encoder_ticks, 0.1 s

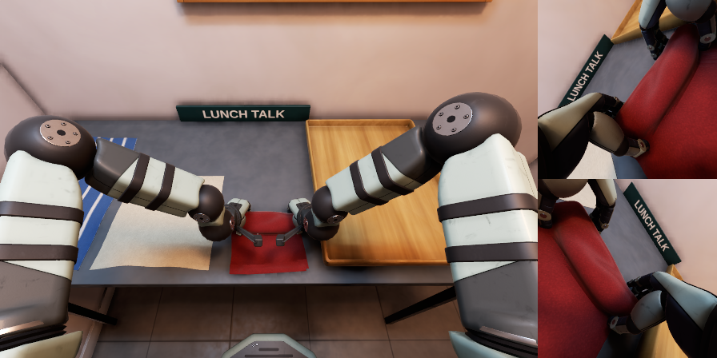R joints 112 8 34 117 30 38 -6, 461 -74 14, 1 0 -100, 98 20 1, 55, tips 13 12 104, 17 87 105, 3 71 105, -10 70 102. L joints 105 17 45 116 39 41 -13, 460 71 14, 1 -1 -100, -98 20 -2, 50, tips 13 -8 105, 18 -71 105, 3 -70 105, -10 -72 102. Torso joints 774. Base. Head 0 53. Camera 127 0 651, 61 0 -80, 0 -100 0
3322,2139,2432,3375,2392,2476,1979,55,13,12,104,17,87,105,3,71,105,-10,70,102,3242,2240,2560,3370,2496,2510,1904,50,13,-8,105,18,-71,105,3,-70,105,-10,-72,102,774,0,0,2048,2047,2646

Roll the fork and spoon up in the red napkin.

3321,2139,2432,3374,2392,2476,1979,50,13,15,104,17,88,105,3,66,105,-10,65,102,3241,2240,2560,3370,2496,2510,1904,42,13,-12,105,18,-66,105,3,-65,105,-10,-67,102,774,0,0,2048,2047,2646
